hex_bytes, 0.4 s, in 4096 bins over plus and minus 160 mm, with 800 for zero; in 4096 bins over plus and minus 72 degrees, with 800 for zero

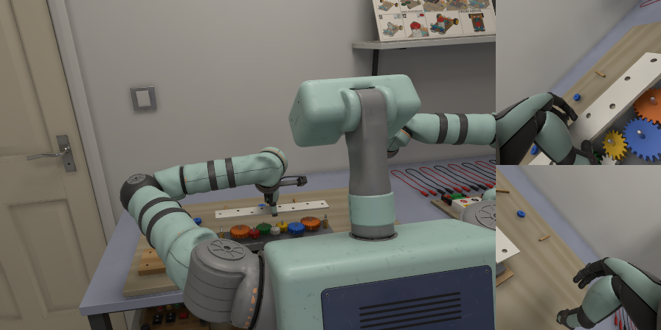R 308 393 849, 0 100 0, -13 0 99, 46, tips 13 10 105, 20 69 105, 6 69 106. L 42 451 817, 6 100 3, 13 2 -99, 23, tips 13 -14 91, 14 -61 92, 5 -38 53. Base. Camera 1382, -2 36 93, 100 6 0

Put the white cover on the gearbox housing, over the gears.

8008008008008008006D48008008008008008008008008007F694D82F7DB81A7FFE76800800800800800800800800800800800800
